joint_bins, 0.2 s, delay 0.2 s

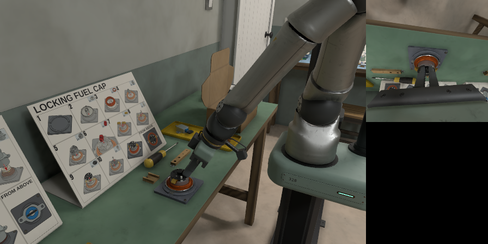R joints -18 32 -63 145 -66 -10 110, 298 -287 866, 11 -48 -87, 97 22 0, 9. Torso joints 488. Base. Camera 915 37 1327, -80 -44 -40, -49 87 1

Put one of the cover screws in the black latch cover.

128 128 129 128 128 129 128 19 128 128 128 128
